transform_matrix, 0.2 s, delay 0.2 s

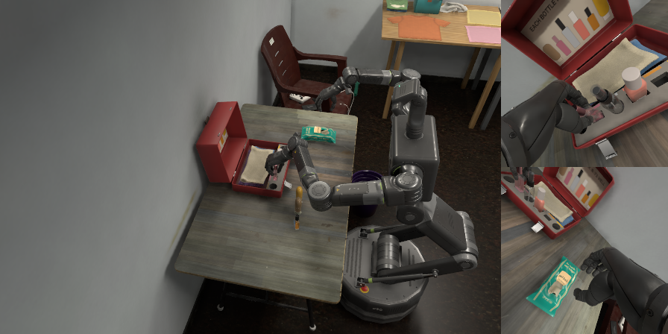R 410 -442 920, 0 0 -100, 98 20 0, 41, tips 15 19 124, 21 74 125, 4 75 125, -13 75 122, -28 77 110. L 604 -26 830, 0 1 -100, -100 0 0, 12, tips 15 -31 125, 21 -58 126, 4 -59 126, -13 -52 122, -27 -53 109. Base. Camera 335 1354 2257, 19 -68 -71, -97 -24 -4
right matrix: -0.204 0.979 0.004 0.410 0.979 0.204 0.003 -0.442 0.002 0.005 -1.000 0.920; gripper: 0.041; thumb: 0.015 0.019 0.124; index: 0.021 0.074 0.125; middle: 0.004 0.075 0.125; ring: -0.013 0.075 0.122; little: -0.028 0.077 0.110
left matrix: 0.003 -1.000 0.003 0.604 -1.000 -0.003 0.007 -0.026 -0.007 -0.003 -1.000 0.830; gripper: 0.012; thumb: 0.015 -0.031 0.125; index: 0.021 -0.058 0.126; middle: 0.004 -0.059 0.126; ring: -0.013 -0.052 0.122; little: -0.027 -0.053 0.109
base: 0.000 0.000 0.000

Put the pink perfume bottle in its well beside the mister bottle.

right matrix: -0.204 0.979 0.005 0.410 0.979 0.204 0.003 -0.442 0.001 0.006 -1.000 0.920; thumb: 0.014 0.019 0.124; ring: -0.013 0.075 0.121
left matrix: 0.003 -1.000 0.003 0.604 -1.000 -0.003 0.007 -0.025 -0.007 -0.003 -1.000 0.820; gripper: 0.000; thumb: 0.016 -0.046 0.120; index: 0.021 -0.047 0.122; middle: 0.004 -0.054 0.124; ring: -0.013 -0.053 0.122
